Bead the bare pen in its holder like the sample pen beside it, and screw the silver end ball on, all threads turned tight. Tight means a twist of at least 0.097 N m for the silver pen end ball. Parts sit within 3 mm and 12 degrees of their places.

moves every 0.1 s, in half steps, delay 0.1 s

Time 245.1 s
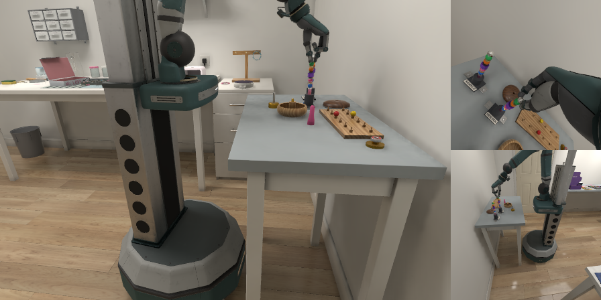C523 R576516488500600500600500500000t507538625i523556626m506544575e470421484

Rt499498500i501503500
Rt497496500i503504500
Ri503503500
Rt497499500i503501500
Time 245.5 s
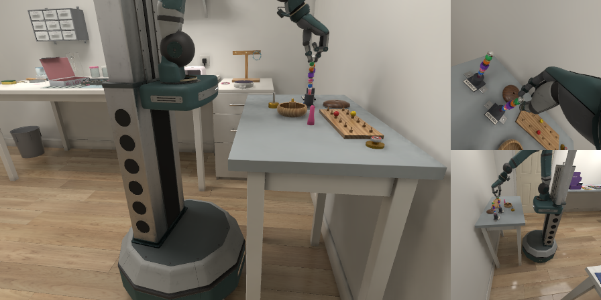C523 R576516488500600500600500500002t506535625i524560626m506544575e470421484

Rt497502500i503498500
Rt497503500i503497500
Rt499503500i501497500
Rt502504500i498496499
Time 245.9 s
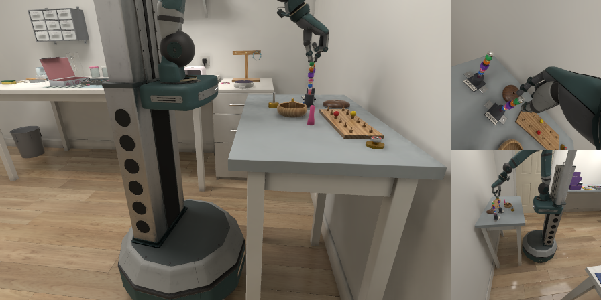C523 R576516488500600500600500500000t502536625i528558626m506544575e470421484

Rt506506500i496494499
Rt507507500i496493499
Rt506504500i497496499
hold
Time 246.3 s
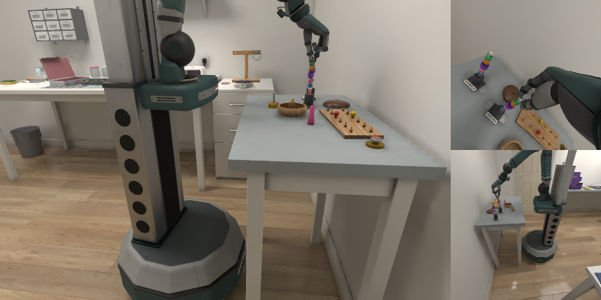C523 R576516488500600500600500500000t506540625i525555626m506544575e470421484

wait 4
Ri498496499
hold
hold
Rt503503499
Rt499500500i502499499
Rt496497500i504502500
Rt497496500i503503500
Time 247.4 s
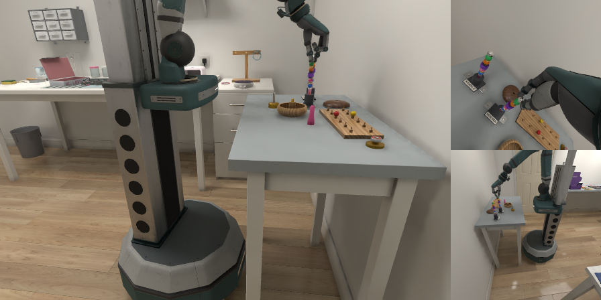C523 R576516488500600500600500500000t506539625i524556626m506544575e470421484

Rt501494500i499505500
Rt506494500i494506500
Rt510494500i491505500
Rt499500500i501500500
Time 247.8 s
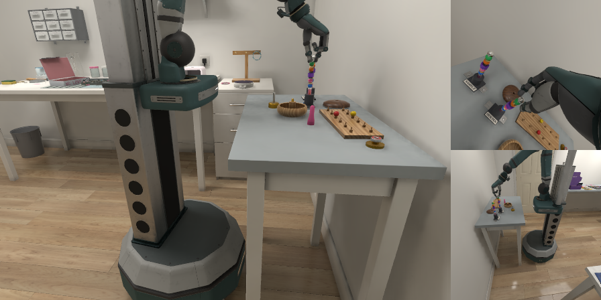C523 R576516488500600500600500500003t506534625i524561626m506544575e470421484

Rt501500500i499500500
Rt505498499i497501499m500499499
hold
hold
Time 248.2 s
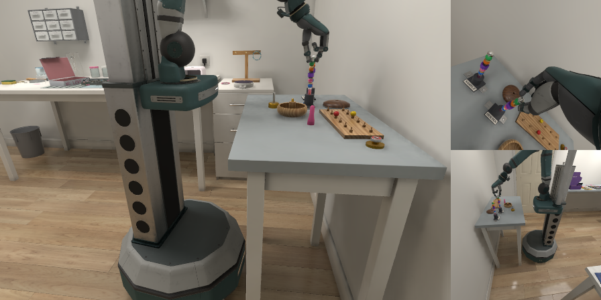C523 R576516488500600500600500500006t510532625i520563626m506544575e470421484

Ri497501500
Rt500505500i498496500
Rt500505500
Ri500494500
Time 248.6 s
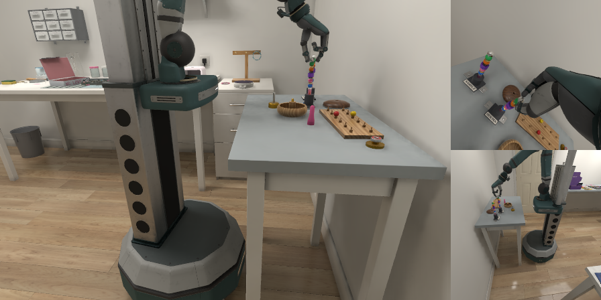C523 R576516488500600500600500500008t515530624i516563626m506543574e470421484

Rt500504500i501494500
Rt500501500i500497499
Rt501504499i501496498m500500497
hold
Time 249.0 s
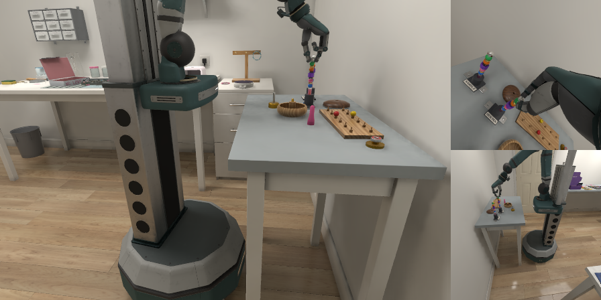C523 R576516488500600500600500500003t515533625i516559626m506543574e470421484

Rt501507498i501494499m500500497
Rt500507498m500500497
Rm500500497
Rm500500497
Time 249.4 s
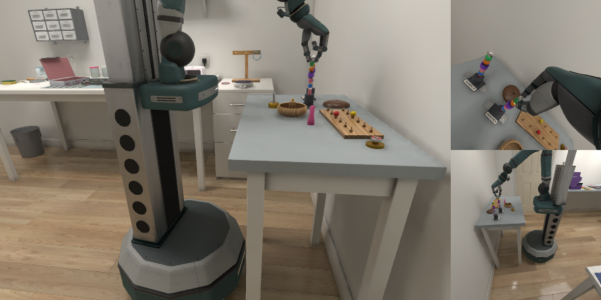C523 R576516488500600500600500500002t516534624i516559626m506544571e470421484

Rm500500497
Ri501493498
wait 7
Rt501504499i501496499m500500501
Rt500497500i500503500m500500502
Rt499495500i500505500m500500503
